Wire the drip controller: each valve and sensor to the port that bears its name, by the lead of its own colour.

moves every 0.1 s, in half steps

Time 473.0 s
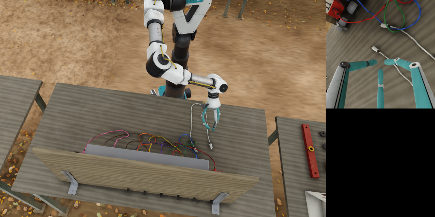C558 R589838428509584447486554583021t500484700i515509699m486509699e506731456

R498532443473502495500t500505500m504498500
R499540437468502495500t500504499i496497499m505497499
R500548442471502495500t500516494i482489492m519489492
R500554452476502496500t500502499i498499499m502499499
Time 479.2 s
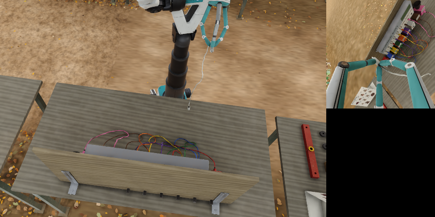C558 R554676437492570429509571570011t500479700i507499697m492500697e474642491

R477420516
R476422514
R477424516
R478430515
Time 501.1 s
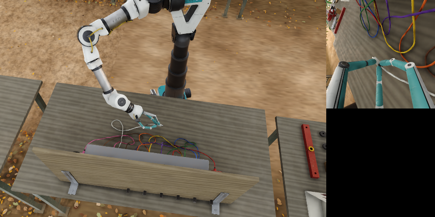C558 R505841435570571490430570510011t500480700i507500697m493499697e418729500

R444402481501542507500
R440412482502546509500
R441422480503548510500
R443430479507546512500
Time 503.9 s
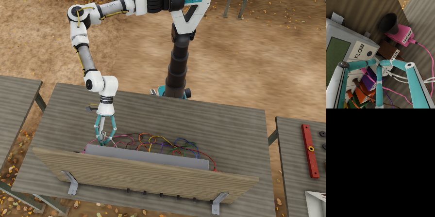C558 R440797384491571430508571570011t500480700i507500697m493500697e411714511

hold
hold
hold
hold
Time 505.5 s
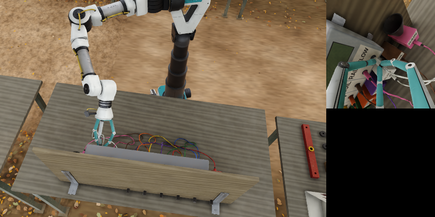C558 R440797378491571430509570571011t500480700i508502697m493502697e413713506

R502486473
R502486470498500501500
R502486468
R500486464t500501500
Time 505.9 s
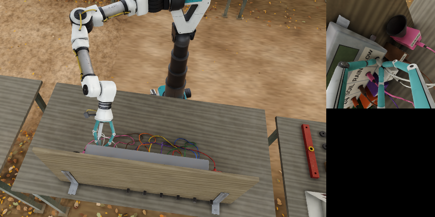C558 R440795375491572431509570571015t500480700i508509698m493507698e415713503

R501488466i482489493m518490493
R502488470i481488493
hold
R503498485i481485492
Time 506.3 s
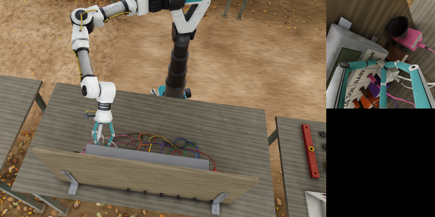C558 R439795374491572432509569572021t500481700i509514699m494513698e416713502

R503504495
R504508505
R504510512
R504510518
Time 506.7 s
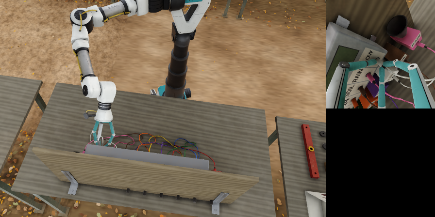C558 R440796375491572431509570571014t500481700i509507698m494507698e414713503

R503510520
R504506518i481495493m517494494
R503502513i482499494m517498494
Rm517501494
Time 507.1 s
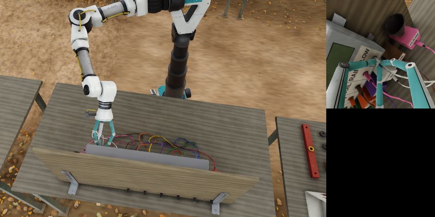C558 R440797377491571430508571570010t500481700i508501697m493500697e413714505

hold
hold
hold
hold
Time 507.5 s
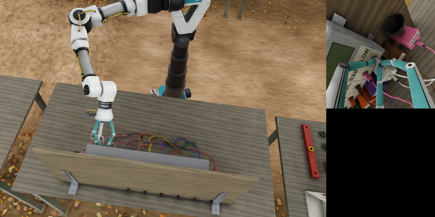C558 R440797377491571430509571570010t500481700i508501698m494500697e413714505

hold
hold
hold
Rt500502500i507508502m491509502
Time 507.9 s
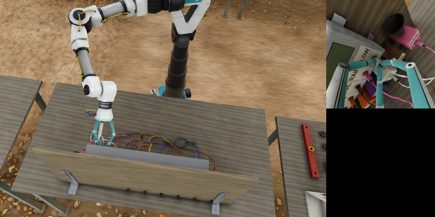C558 R440797377491571430509571570010t500481700i508501698m494500697e413714506

Rt500497499i514512502m484514502
Rt500491500i521517502m477519502
Rt500484500i520512501m479513501
Rt500483500i515508500m485508500
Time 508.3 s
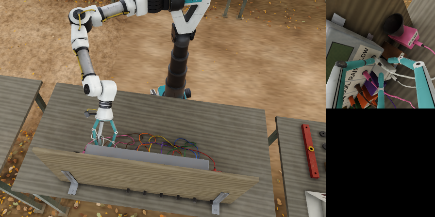C558 R440797378491571430509571570049t500472700i527517700m472518700e413714506

Rt500483500i512506500m488505500
Rt500483500i513506500m488506500
Ri510505500
Rt500488500m494503500
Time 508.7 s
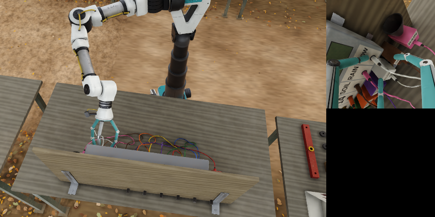C558 R440798378491571430509570571081t500457699i542524700m458525700e413714506

Rt500488500
Rt500487500
Rt500486500
Rt500485500
Rt500485500
Rt500484500
Rt500483500
hold
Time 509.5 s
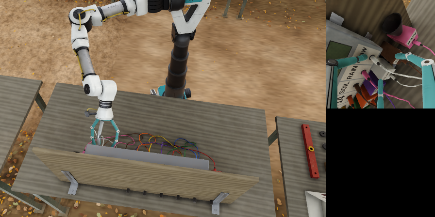C558 R440798379491571430509570571087t500453699i544525700m456525700e413714506

Rt500482501
Rt500482501
Rt500481500
Rt500480500
R503486500
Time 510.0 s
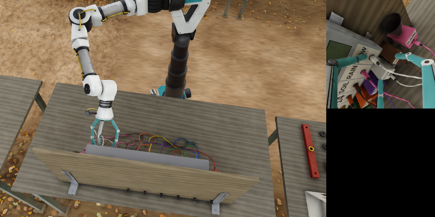C558 R440798379491571430508570571088t500452699i544525700m456526700e413714506

R504478515t500479500
R506464536
R509456559t500483499
R514450586t500491499
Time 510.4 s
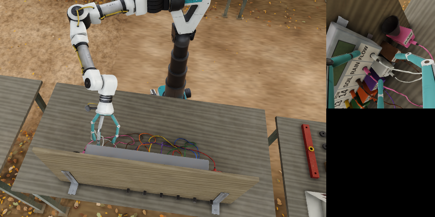C558 R440793385491571430509571570101t500431699i544525700m455526700e410714512

R516446607t500510500
R516444620t500516501
R515446626t500515500
R517452627e475520617
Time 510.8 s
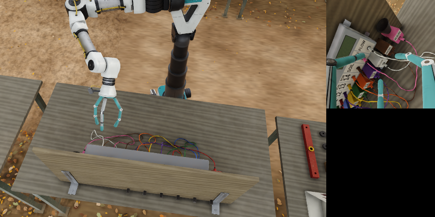C558 R443785405491571430509571570091t500447699i544525700m455526700e405715528

R518454629t500503500e480524620
R518456626502498499500e487526620
R518458623e493526620
R516464610
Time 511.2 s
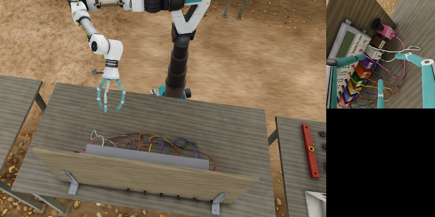C558 R445777426491571430508571570090t500449700i544525700m455526700e402719548

R513470594
R510480561
R505490532
hold
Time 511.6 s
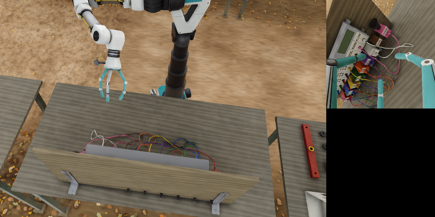C558 R446774436492571430508570570090t500449700i544525700m455526700e403721560

hold
hold
hold
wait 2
R504498499
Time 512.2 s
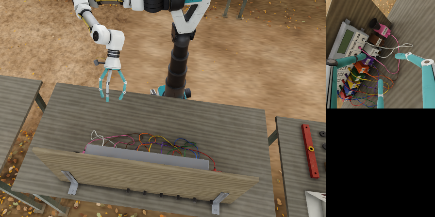C558 R446775436492571430508570571090t500449700i544525700m455526700e403721560

hold
R504498499
hold
hold
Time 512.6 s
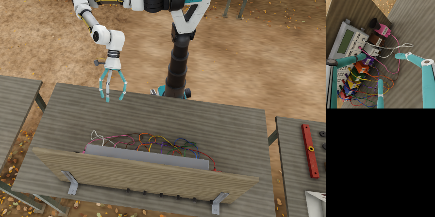C558 R447775436492571430508570571090t500449700i544525700m455526700e403721560

hold
hold
hold
hold
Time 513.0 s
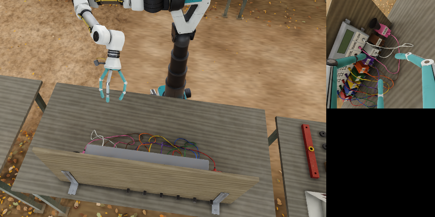C558 R447775436492571430508570571090t500449700i544525700m455526700e403721560

hold
hold
hold
hold
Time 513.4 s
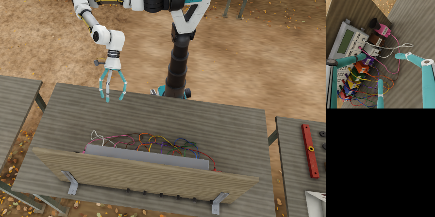C558 R447775436492571430508570571090t500449700i544525700m455526700e403721560

done
